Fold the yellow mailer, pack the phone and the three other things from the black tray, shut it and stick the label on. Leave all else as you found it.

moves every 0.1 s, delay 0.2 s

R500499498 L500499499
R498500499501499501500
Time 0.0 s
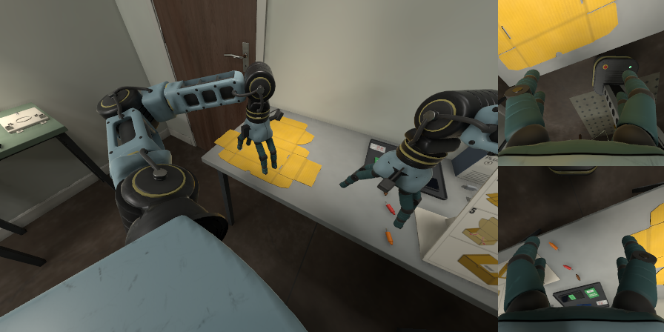C547 R582587301500600500440500580112t519434631i519566631m481566631r481434631e584516226 L512591343500600500560500420111t519566631i519434631m481434631r481566631e437550333 E554547

R493501502503497504500
R483503506507494510500e504502499
R470502512512490518500e507503496
R458499519519487525500e511504493
R449492525527485531500e516507490
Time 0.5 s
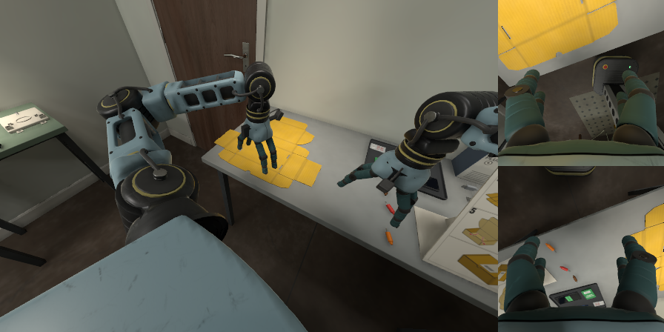C547 R577588304490599506436489576112t519434631i519566631m481566631r481434631e585517225 L512591343500600500560500420111t519566631i519434631m481434631r481566631e437550334 E554547

R447480532535487534500e520508486
R451466537543492534500e524511483
R465453541548501532500e526512480
R488446541550513526500e528514476
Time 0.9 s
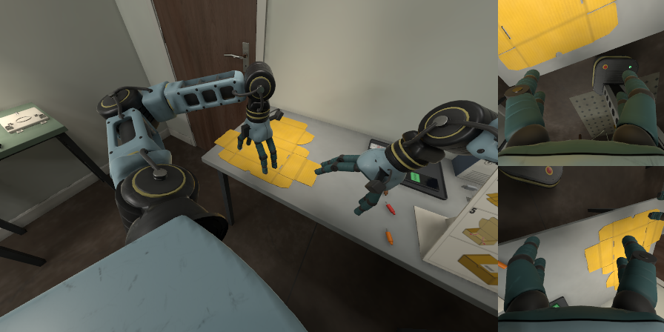C547 R560584313458586529436449557112t519434631i519566631m481566631r481434631e590518222 L512591343500600500560500420111t519566631i519434631m481434631r481566631e437550333 E554547

R517446537547525519500e529515472
R547456526538536510500e529517468
R572473509525544500500e528517464
R587494487509548491500e527516459
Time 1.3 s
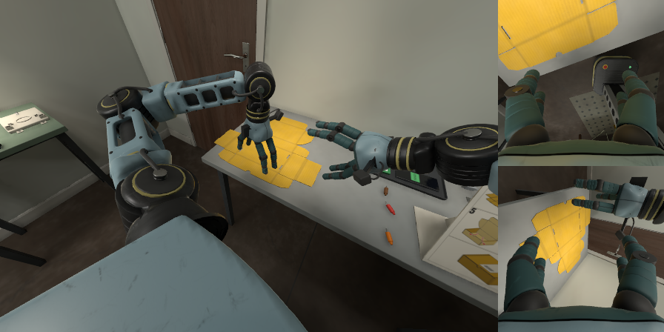C547 R557566328447542573462411524112t519434631i519566631m481566631r481434631e599522213 L512591343500600500560500420111t519566631i519434631m481434631r481566631e437550333 E554547

R590513462492546485500e524514455
R581528437477539482500e520512452
R564538415464529481500e515509450
R544541400455518483500e511508450
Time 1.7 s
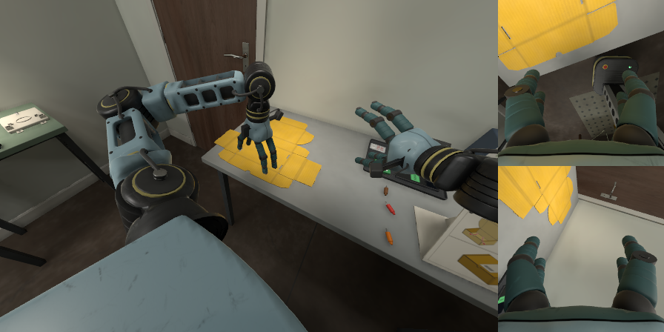C547 R586563324496536593468411533112t519434631i519566631m481566631r481434631e608527198 L512591343500600500560500420111t519566631i519434631m481434631r481566631e437550333 E554547

R523540391450506486500e507507452
R506535388449497490500e504508456
R493528391451489495500e501507461
R486521399455485499500e500508466
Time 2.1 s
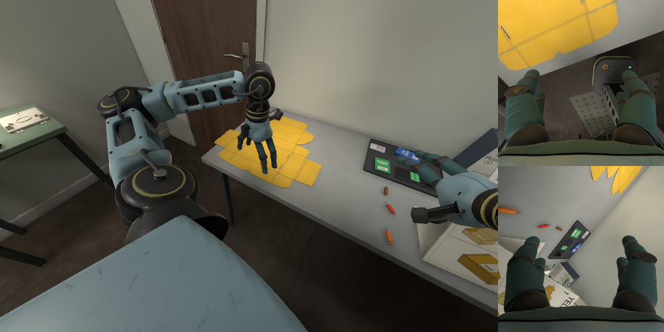C547 R601578292523573565463445575112t519434631i519566631m481566631r481434631e611530181 L512591343500600500560500420111t519566631i519434631m481434631r481566631e437550334 E554547

R483514412461484501500e499506473
R483508427468485503500e498505480
R486503445476487503500e498503486
R490501464484491503500
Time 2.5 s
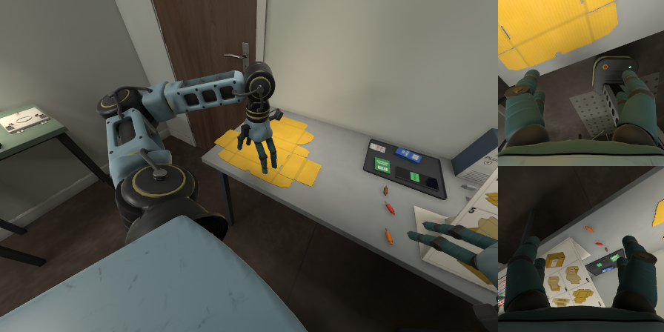C547 R597586255518596523447489584112t519434631i519566631m481566631r481434631e611533170 L512591343500600500560500420111t519566631i519434631m481434631r481566631e437550334 E554547

R495500481491495502500
hold
hold
R500500499499500500500
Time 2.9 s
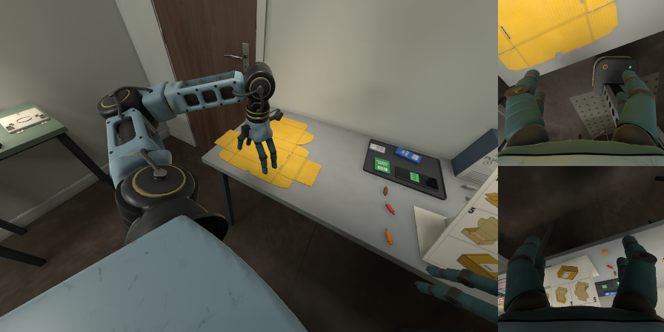C547 R594586246514598512440499580112t519434631i519566631m481566631r481434631e610534167 L512591343500600500560500420111t519566631i519434631m481434631r481566631e437550334 E554547

hold
hold
R499499499
hold
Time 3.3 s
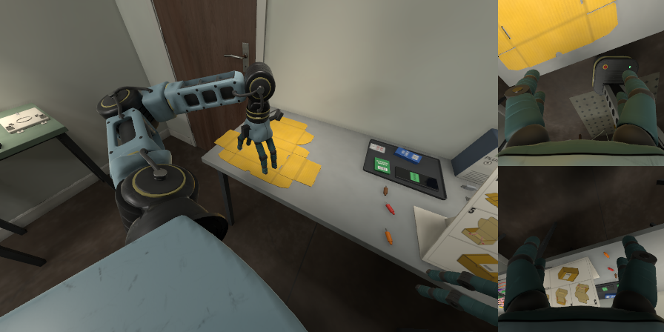C547 R594586246514599510440500580112t519434631i519566631m481566631r481434631e610533167 L512591343500600500560500420111t519566631i519434631m481434631r481566631e437550334 E554547

L501500496499501499500
L507501490496503496500
L516501479491505492500
L526500466485508487500
L536497452479510481500
L544490439473512476500
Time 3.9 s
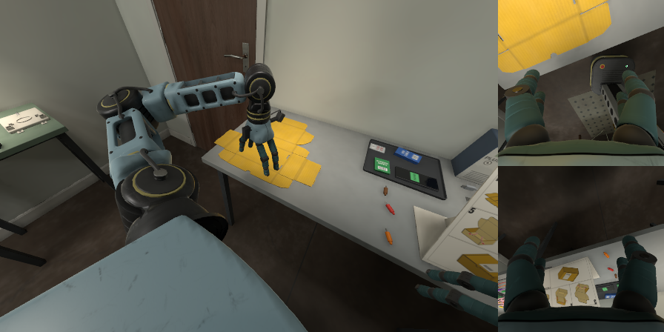C547 R594586246514599510440500580112t519434631i519566631m481566631r481434631e610533167 L515592339505600494557492418111t519566631i519434631m481434631r481566631e438551334 E554547

L550479427467511471500
L554465420461508467500
L556449420456503464500
L556433427451496463500
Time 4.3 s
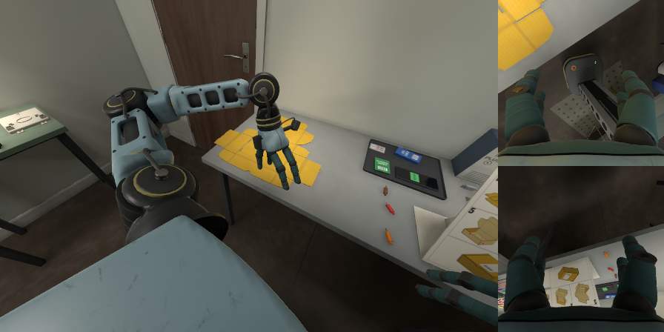C547 R594586246514599510440500580112t519434631i519566631m481566631r481434631e610533167 L531588318528588462538453420111t519566631i519434631m481434631r481566631e440552336 E554547

L556421442448488466500
Re499500500 L556417464446479471500e509501505
L556423490446470479500e510500505
L557438518448461488500e511498506
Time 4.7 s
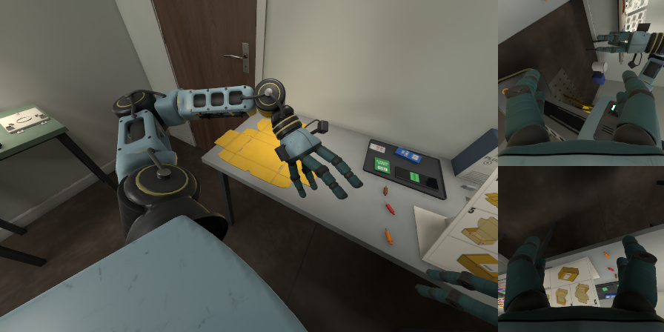C547 R594586246514599510440500580112t519434631i519566631m481566631r481434631e610533167 L551565294558539429512409460111t519566631i519434631m481434631r481566631e444554338 E554547

Re499498500 L557463540451455501500e514498506
L553492555457453513500e518498508
L546521560464454526500e522497508
L535543556472458536500
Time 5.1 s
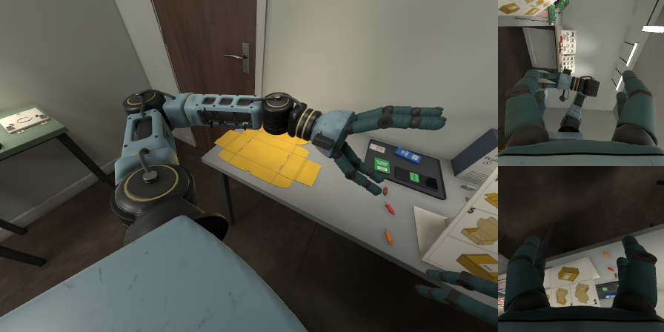C547 R594586246514599510440500580112t519434631i519566631m481566631r481434631e610533167 L571544300587493452504402522111t519566631i519434631m481434631r481566631e448553340 E554547

L520559543478464545500
L503568527484472550500
L487568509488481554500
L472562494491489555500
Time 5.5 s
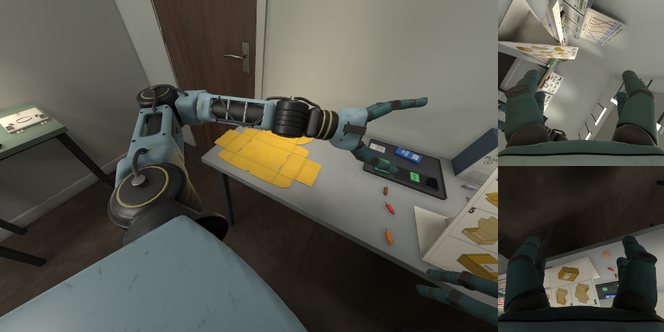C547 R594586246514599510440500580112t519434631i519566631m481566631r481434631e610532167 L583558319597523495521421558111t519566631i519434631m481434631r481566631e457550343 E554547

L460552482492497554500
L451539475494503551500
L448527471494508547500
L449515472495510542500
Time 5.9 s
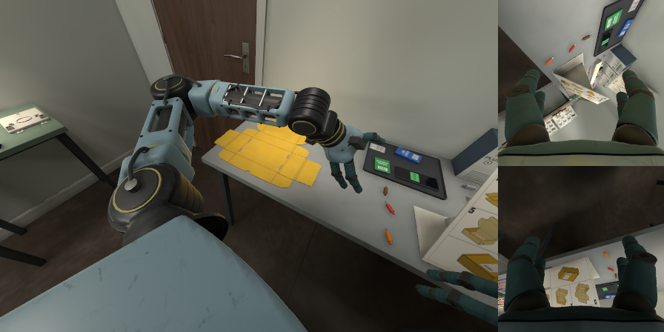C547 R594586246514599510440500580112t519434631i519566631m481566631r481434631e610532167 L573580318567574500553452570111t519566631i519434631m481434631r481566631e465545344 E554547

L454507475495511535500
L461501480496510528500e518488498
L470499485497509521500
L480498491498506514500
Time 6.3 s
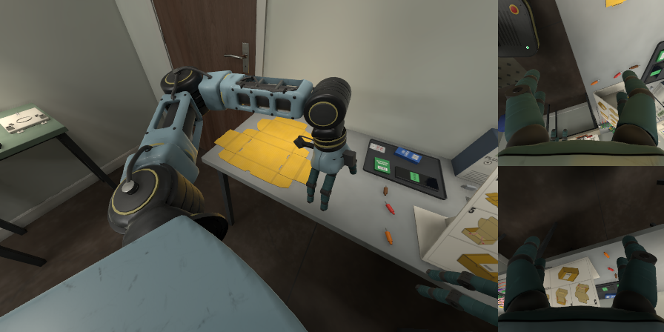C547 R594586246514599510440500580112t519434631i519566631m481566631r481434631e610532167 L556586309527596490575486565111t519566631i519434631m481434631r481566631e471542344 E554547

L490498495
hold
hold
hold
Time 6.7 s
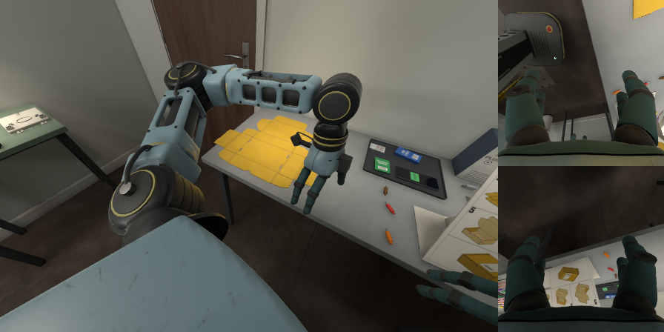C547 R594586246514599510440500580112t519434631i519566631m481566631r481434631e610532167 L549586306511598486580499560111t519566631i519434631m481434631r481566631e473540344 E554547

hold
hold
hold
L498499499
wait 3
E498500
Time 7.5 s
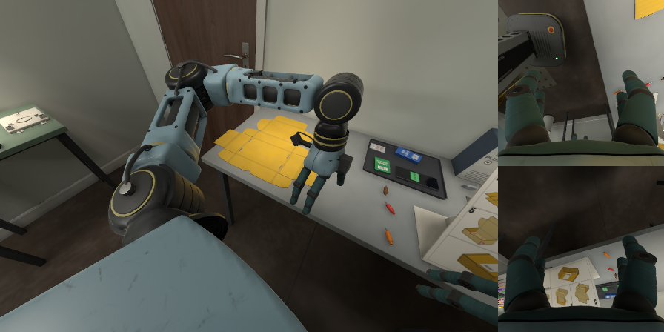C547 R594586246514599510440500580112t519434631i519566631m481566631r481434631e610532167 L549586306511598486580500560111t519566631i519434631m481434631r481566631e473540344 E554547

E483502
E454504
E419508
E387510
E367512
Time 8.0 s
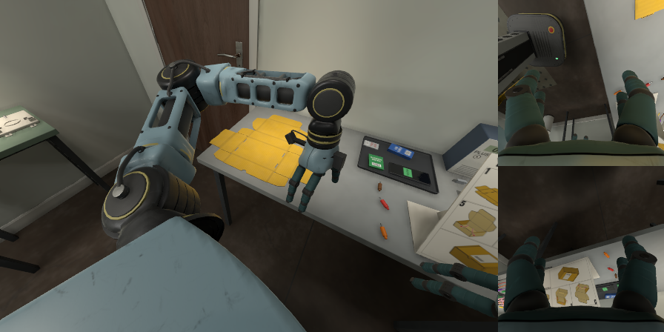C547 R592585254513599512433500574112t519434631i519566631m481566631r481434631e615532177 L541585310512598487574500568111t519566631i519434631m481434631r481566631e462540340 E548548

E361513
E371512
E396510
E433506
